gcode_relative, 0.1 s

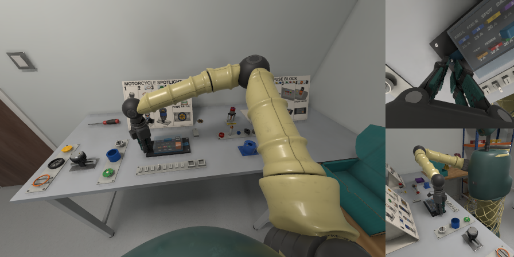R 649 40 33, 0 0 -100, -91 -41 0, 15. Base. Head -20 39. Camera 131 -30 534, 73 -27 -63, -34 -94 0

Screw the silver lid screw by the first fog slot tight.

G91 G1 X-3.4 Y-2.4 Z0.4 A0.0 B0.2 C11.3 S14.7
